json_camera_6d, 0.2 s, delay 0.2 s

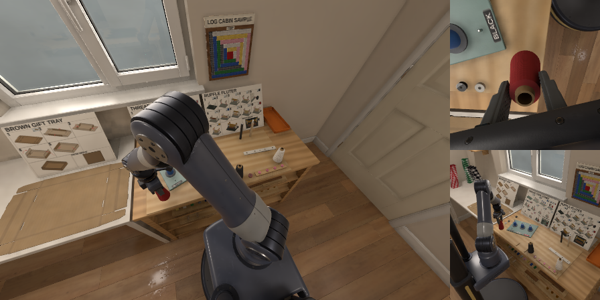R -298 176 679, -1 62 78, 62 62 -48, 40. Base. Camera 1533, 0 -63 -78
{"arm": {"position": [-0.298, 0.176, 0.679], "rotation": [0.786, -0.476, 0.394, 0.618, 0.619, -0.484], "gripper": 0.040}, "base": [0.000, 0.000, 0.000]}

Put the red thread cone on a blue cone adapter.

{"arm": {"position": [-0.264, 0.089, 0.676], "rotation": [0.787, -0.476, 0.393, 0.617, 0.619, -0.486], "gripper": 0.031}, "base": [0.000, 0.000, 0.000]}
